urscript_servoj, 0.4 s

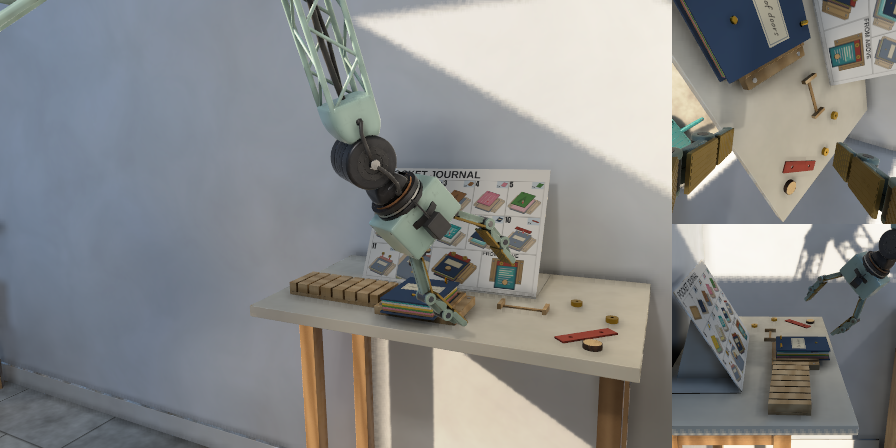R joints 26 49 112 17 -25 -98, 862 -446 96, 55 -40 -73, 59 -43 68, 132. Torso joints 157. Base. Camera -139 -732 423, 85 50 -19, 50 -87 -4
servoj([0.4485, 0.8612, 1.9526, 0.2958, -0.4301, -1.7076])
rq_move(63)
set_torso([0.157])
set_base([0.000, 0.000, 0.0000])

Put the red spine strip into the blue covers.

servoj([0.5660, 0.9071, 1.6246, 0.4394, 0.1654, -1.7708])
set_base([0.000, 0.000, 0.0001])
